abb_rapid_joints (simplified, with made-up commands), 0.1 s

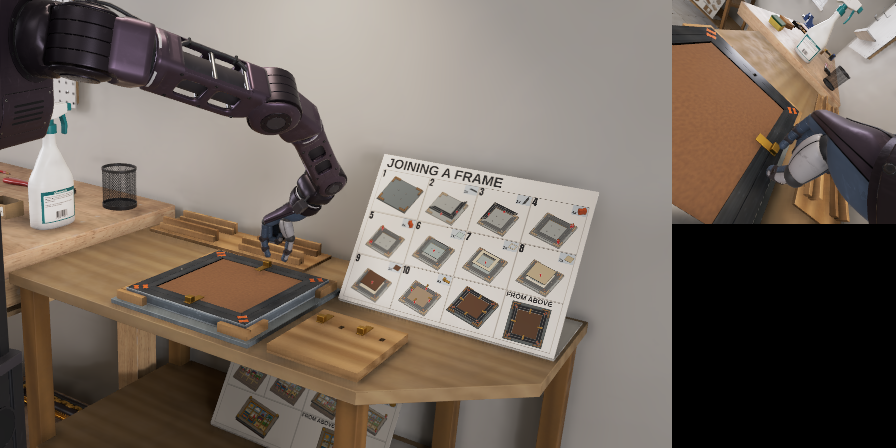R joints 72 42 -125 44 -14 53 69, 515 -298 52, 0 0 -100, 25 97 0, 15, tips 13 21 105, 13 60 106, 5 36 62, -8 34 55, -18 32 50. Torso joints 830. Base. Camera -907 -792 585, 92 24 -29, 27 -96 6
MoveAbsJ [72.4,42.1,-124.9,43.9,-13.9,52.9,68.6], v10, fine, tool0;
g_MoveTo 15.1;
Set_thumb [12.9,20.5,104.7];
Set_index [12.7,60.2,106.0];
Set_middle [4.8,36.3,62.1];
Set_ring [-8.2,34.1,55.2];
Set_little [-18.2,32.3,49.7];
Set_torso [829.8];
Set_base [0.0,0.0,0.0];

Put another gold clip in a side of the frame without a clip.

MoveAbsJ [72.3,42.0,-124.9,43.7,-13.9,53.0,68.6], v10, fine, tool0;
g_MoveTo 14.8;
Set_thumb [13.1,20.6,104.7];
Set_index [12.6,58.4,105.0];
Set_middle [4.7,36.3,62.2];
Set_ring [-8.2,33.8,55.0];
Set_little [-18.0,32.3,49.1];
Set_base [0.0,0.1,0.0];
